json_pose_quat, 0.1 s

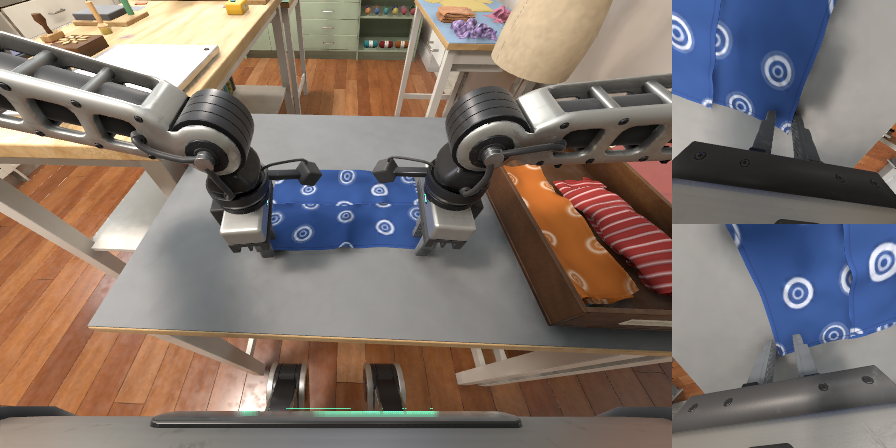R 337 -143 13, 5 0 -100, 99 -10 5, 26. L 332 115 13, 5 0 -100, -99 -10 -5, 23. Base. Head 0 53. Camera 114 0 352, 61 0 -80, 0 -100 0
{"right": {"position": [0.337, -0.143, 0.013], "rotation": [0.017, 0.740, 0.672, 0.016], "gripper": 0.026}, "left": {"position": [0.332, 0.115, 0.013], "rotation": [0.018, -0.740, 0.672, -0.020], "gripper": 0.023}, "base": [0.000, 0.000, 0.000], "head": [0.001, 0.921]}

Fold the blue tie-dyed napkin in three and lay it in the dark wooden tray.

{"right": {"position": [0.339, -0.144, 0.010], "rotation": [0.019, 0.740, 0.672, 0.019], "gripper": 0.024}, "left": {"gripper": 0.024}}
